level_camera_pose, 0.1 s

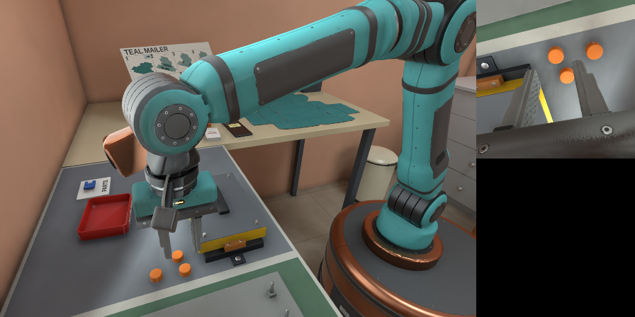R -84 331 298, 1 100 0, -94 1 -34, 35. Base. Camera 395, 1 49 87, 100 -2 0
R479583324501600500406501466035 B500500500

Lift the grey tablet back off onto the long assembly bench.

R481573332501600500406501466036
